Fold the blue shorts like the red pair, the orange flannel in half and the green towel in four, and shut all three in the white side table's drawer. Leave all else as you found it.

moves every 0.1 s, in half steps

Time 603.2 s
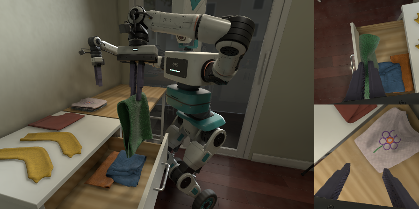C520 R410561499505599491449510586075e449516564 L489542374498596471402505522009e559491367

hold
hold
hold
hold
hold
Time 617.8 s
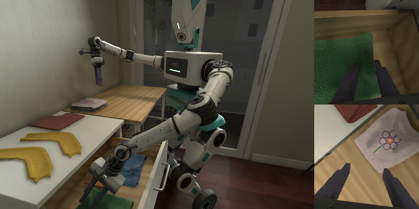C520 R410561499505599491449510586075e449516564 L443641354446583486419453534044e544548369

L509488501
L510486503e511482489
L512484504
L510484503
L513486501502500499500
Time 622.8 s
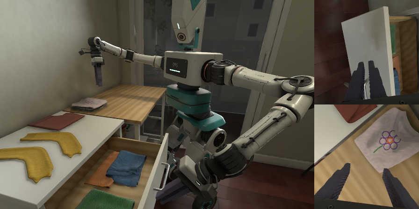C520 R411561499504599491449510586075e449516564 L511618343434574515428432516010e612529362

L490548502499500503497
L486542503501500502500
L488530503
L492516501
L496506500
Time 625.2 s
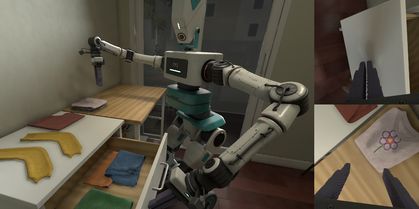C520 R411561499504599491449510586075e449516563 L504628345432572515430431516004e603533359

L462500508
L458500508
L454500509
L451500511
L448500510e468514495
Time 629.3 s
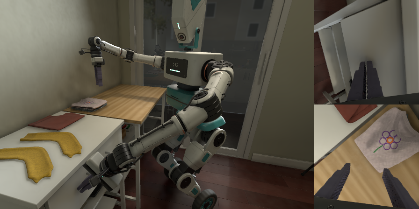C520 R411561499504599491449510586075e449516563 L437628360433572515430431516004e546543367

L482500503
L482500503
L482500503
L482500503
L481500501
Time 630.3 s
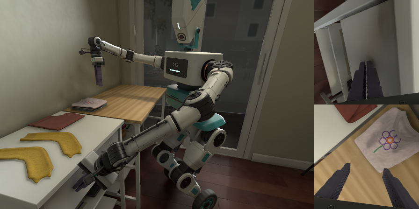C520 R411561499504599491449510586075e449516563 L432628361433572515430431516004e541545370

L479500502
L481500501
L482500503
L482500503
L479500502
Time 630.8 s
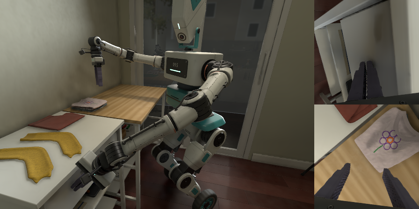C520 R411561499504599491449510586075e449516563 L430628361433572515429431516003e539546371

L500502500500500500500
L499502498
hold
L496500501
hold
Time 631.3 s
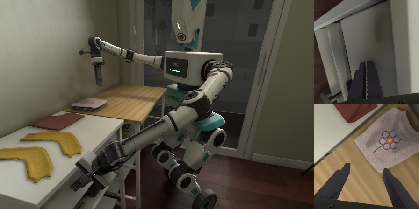C520 R411561499504599491449510586075e449516564 L430628361433573516429431516004e540545371

R499500498 L498500501
R500500500 L496500501
L500498500501500502500
R503500501500500500506 L506498500
R510498503 L518496497
R514494503500500500513 L532494494
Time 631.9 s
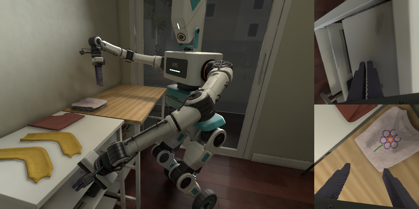C520 R411561499504599491449510586075e449516564 L432628361432572516430431516004e542545369

R520492503 L545490493501498502500
R529492503500500500517 L555488493501498502511
R535490506 L561484495
R536488505500500500510 L559480498500502500528
R540486504 L556474500499502498500
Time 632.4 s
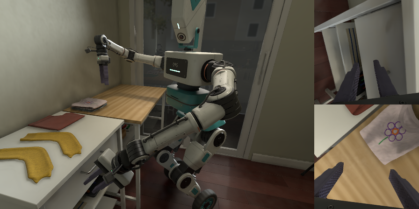C520 R420558500504600491449510586105e451516568 L448623359432571515430430516032e557538361

R544486502499500498509 L555470502501500497518e547450482
R548484501 L555466504501500497500e545450484
R548484502500500500509 L554464507501500497518
R550486502 L553462509499500496500
R548486501501500497505 L549460511499502496513e557472493
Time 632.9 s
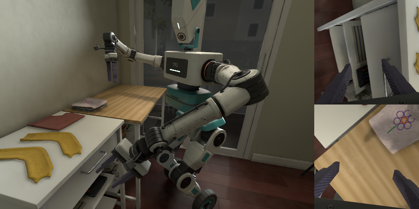C520 R433554500504599491449510586128e453515572 L463613361433573514429432516079e570524356

R543488500 L547460511e562490495
R542488498 L547462511501500497510e561494497
R541490501500500500500 L543458515500500496500e560496500
R539492502 L543458515500500496509
R537492501 L542458514
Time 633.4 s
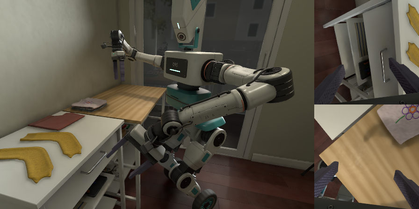C520 R444551500504600491449510586128e454514574 L474603364435575514427434516101e587522356

R536492499 L541456516499502496510
R536494499 L540454519
R534494499 L538454520500500496509
R534494499 L538454520500500496500
R532494498 L536452520500500496506
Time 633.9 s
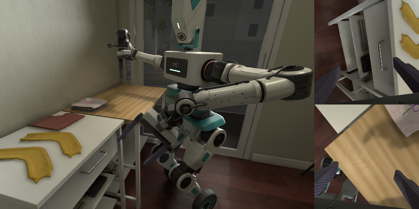C520 R454549500504600491449510586128e455513575 L486589369438577513425436517126e600521358

R527496498 L531456518
R521498498 L524464516
R514498499 L516476513499502498500
R511498500 L510484509
hold
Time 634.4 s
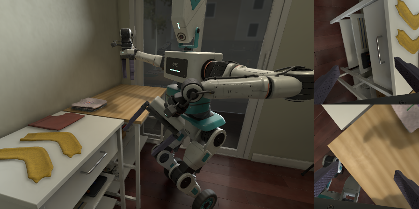C520 R459548500504599491449510586128e455512574 L491581372439578513424438518126e607522360

L501498502
hold
hold
L500500500
hold
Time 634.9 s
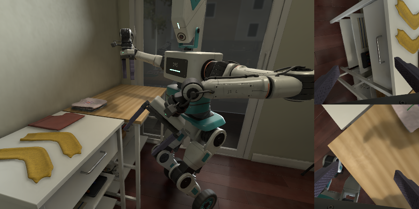C520 R459548500504599491449510586128e455512574 L491581372439578513424438518126e607522360

hold
hold
hold
hold
hold
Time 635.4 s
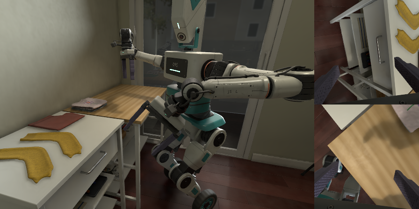C520 R459548500504599491449510586128e455512574 L491581372439578513424438518126e607522360

done
